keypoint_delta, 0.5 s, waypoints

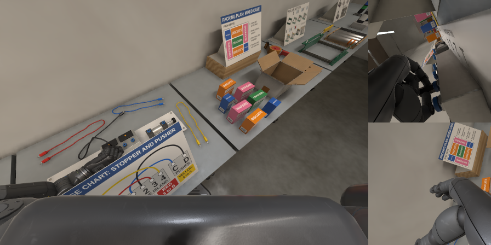R 183 -2 299, -86 7 51, 51 27 82, 96, tips 15 -12 123, 21 106 124, 4 106 125, -13 107 122, -28 104 102. L -334 559 233, -2 21 98, -100 9 -3, 0, tips 12 -38 103, 18 -59 109, 6 -45 62, -10 -43 56, -22 -42 51. Base. Head 0 56. Camera 641, 0 83 55, 100 0 0

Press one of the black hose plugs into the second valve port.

R500500499500500501500499501 L497505501500502500500503500t508479487i506527479m500501500r500500500l500500500 B500500500 E500499
